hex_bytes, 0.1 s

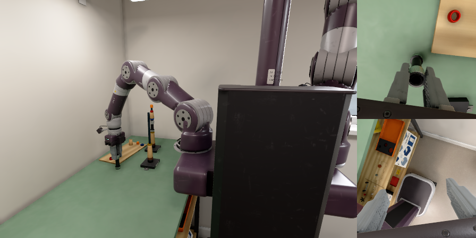R 473 216 738, -30 90 32, 93 20 31, 94. L -320 433 898, 0 100 -1, 44 1 90, 26. Base. Camera 504, 0 25 97, 100 0 0

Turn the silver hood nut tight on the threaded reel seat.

8008008008008008000008038007F5800800800D45800800800
